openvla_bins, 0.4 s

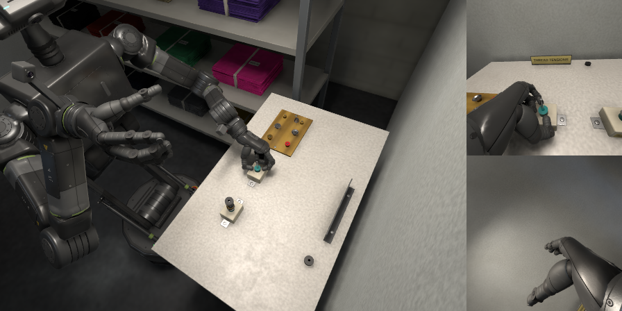R -118 -64 417, 95 -31 -4, 22 75 -62, 96, tips 15 -12 123, 21 106 124, 4 106 125, -13 107 122, -28 104 102. L 81 52 896, 7 92 38, -97 -2 24, 15, tips 18 -27 106, 17 -68 108, 7 -44 67, -10 -41 60, -22 -40 54. Base. Camera 1652, -11 -58 -81

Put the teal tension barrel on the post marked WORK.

128 128 128 128 128 128 255 128 128 128 128 128 128 128 128 128 128 128 128 128 128 128 130 122 129 129 128 128 70 128 131 128 128 128 128 128 128 132 128 129 130 128 128 130 128 128 128
